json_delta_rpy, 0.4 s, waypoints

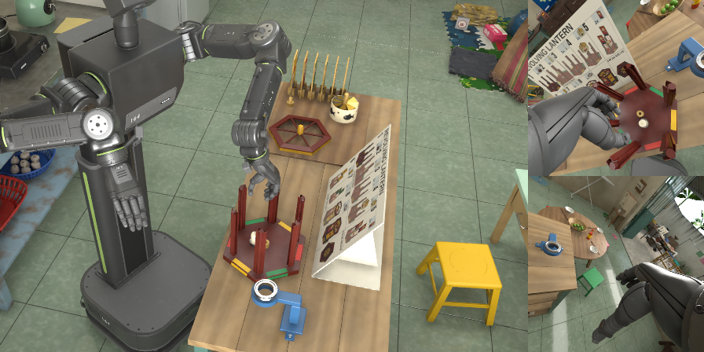R 432 -341 1199, 0 0 -100, 94 -34 0, 81, tips 13 -10 103, 18 89 104, 3 90 105, -11 90 102, -24 88 86. L 527 -1 1057, -24 -22 -95, -69 -64 33, 32, tips 13 -17 104, 18 -62 105, 3 -61 105, -10 -62 102, -24 -63 92. Base. Camera 1157 -877 2102, -43 61 -67, 79 62 6

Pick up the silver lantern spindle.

{"right": {"position": {"x": 0.1, "y": 0.1, "z": 0.0}, "rotation": {"roll": -0.1, "pitch": 0.0, "yaw": 0.0}, "thumb": {"thumb_x": -0.1, "thumb_y": 0.0, "thumb_z": 0.0}}, "left": {"position": {"x": 0.1, "y": 0.0, "z": -0.3}, "grip": 0.73, "thumb": {"thumb_x": -0.1, "thumb_y": 27.5, "thumb_z": -1.0}, "index": {"index_x": -5.1, "index_y": -27.4, "index_z": -1.3}, "middle": {"middle_x": 2.4, "middle_y": 24.7, "middle_z": -41.3}, "ring": {"ring_x": 1.3, "ring_y": 29.3, "ring_z": -41.7}, "little": {"little_x": 6.3, "little_y": 31.7, "little_z": -31.5}}}
